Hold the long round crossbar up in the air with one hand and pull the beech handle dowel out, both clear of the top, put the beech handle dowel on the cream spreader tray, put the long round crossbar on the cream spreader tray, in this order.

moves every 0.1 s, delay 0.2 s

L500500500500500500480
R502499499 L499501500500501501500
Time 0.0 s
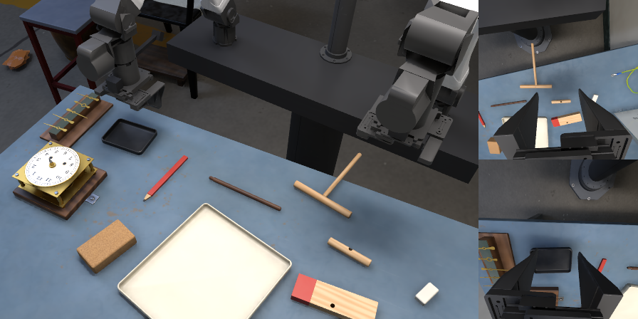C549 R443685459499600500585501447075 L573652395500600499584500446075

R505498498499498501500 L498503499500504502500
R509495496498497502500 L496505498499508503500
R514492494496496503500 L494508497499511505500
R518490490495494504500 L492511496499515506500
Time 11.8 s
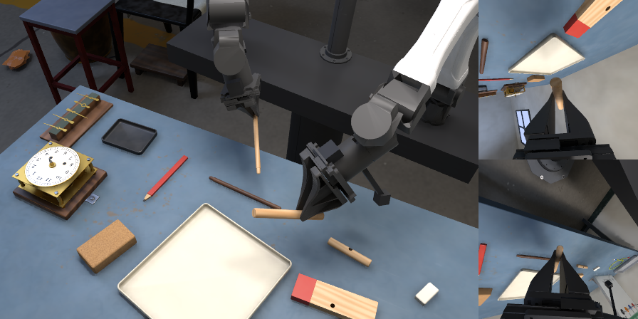C549 R507675434526591469594468486009 L525662365419543460533479408015

R466507441492520508500
R469510440492520508500
R470512440492520508500
R473515443493519508500
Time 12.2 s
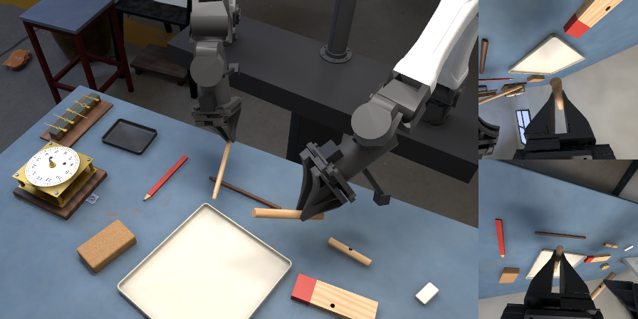C549 R494677414507589455591476466009 L525662365419543460533479408015

R476518445493518507500
R480520449493517506500
R483521454494515506500
R486522460496510504500
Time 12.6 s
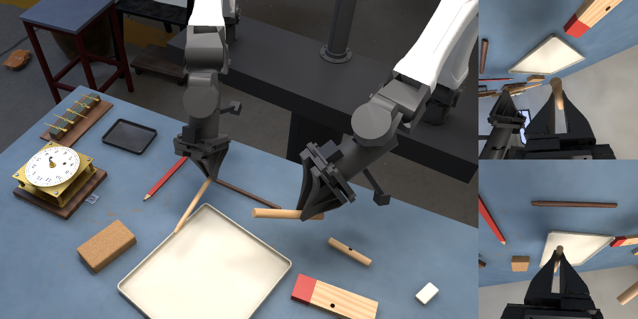C549 R484683393487585448583480448009 L525662365419543460533479408015

R489522466498505502500
R493523474
R494523482500501500500
R495522488
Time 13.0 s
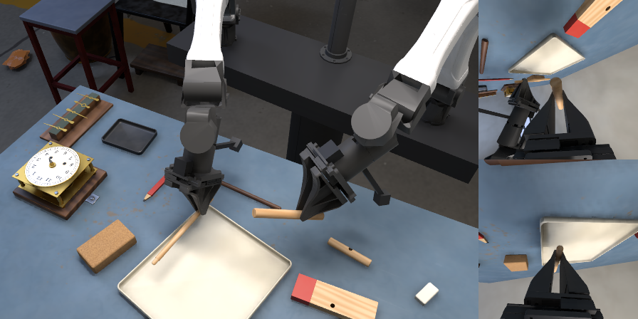C549 R479690378478581446577481440009 L525662365419543460533479408015

R497520492 L498497500
R498515495 L494499498
R499510497 L487501496501500501500
R499507498 L478506492503499498500
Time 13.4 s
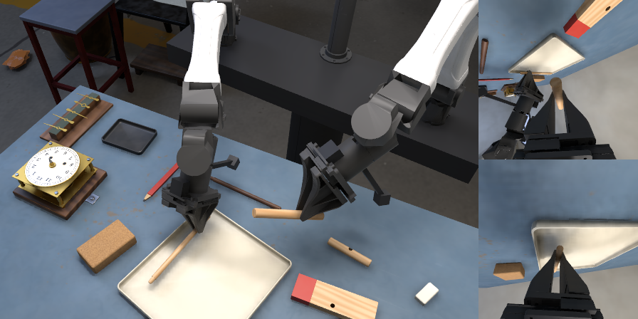C549 R478698374478581446577481439009 L525662366419543461533479408015

R499505499500500500510 L470512490507498494500
R499503499500500500509 L464521487510497490500
R499502500500500500515 L460527485513497488500
R499498502 L459531485513496487500
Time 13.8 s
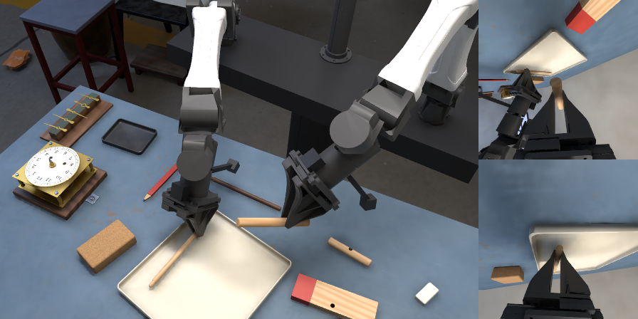C549 R478700373478581446577481439018 L516665362421548462534482408015

R498492506 L461533487513496487500
R496481512 L468534489512497488500
R493469518500500501534 L474535492511497488500
R487462529 L480534494510497489500
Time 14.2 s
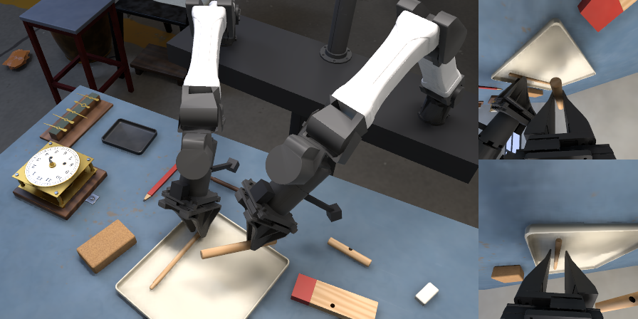C549 R478698374478581446577480439026 L501675356431564467536491407015

R482461538500500500500 L486533495509497490500
R479464546 L491532498507498493500
R478469549 L495529499
R478476548 L497525499503499497500
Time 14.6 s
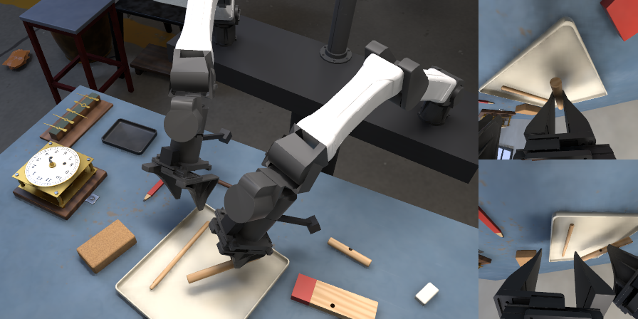C549 R472684385477581446577481439060 L493686353439575473537497407015

R480481544 L499520500
R482486538 L502520502
R486489530 L505520504
R490492521 L505517504
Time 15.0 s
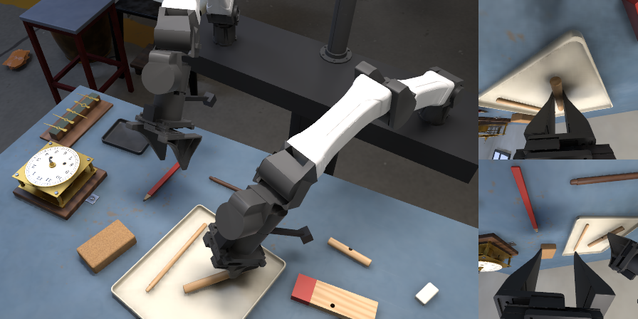C549 R464676403477581446576481438060 L490692352439575473538497407015

R492494514 L505515504502499497510
R496496507 L504512502502499498509
R499497503 L502506500501499499507
L502498501
